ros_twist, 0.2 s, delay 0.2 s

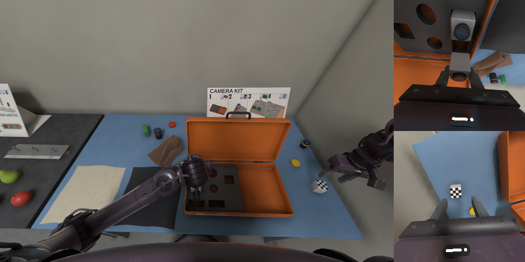R 360 -531 122, 0 0 -100, 26 97 0, 58. L 423 1 120, 56 -1 -83, 2 100 0, 44. Base. Head 0 49. Camera 133 -4 662, 66 0 -75, 0 -100 0

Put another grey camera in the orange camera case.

right_twist: {linear: {x: 0.000, y: 0.000, z: 0.000}, angular: {x: 0.00, y: 0.00, z: 0.00}}
right_gripper: {position: 0.058}
left_twist: {linear: {x: 0.015, y: 0.000, z: -0.048}, angular: {x: 0.01, y: 0.09, z: -0.02}}
left_gripper: {position: 0.034}
cmd_vel: {linear: {x: 0.000, y: 0.000}, angular: {z: 0.00}}
head: {pan: 0.00, tilt: 0.00}
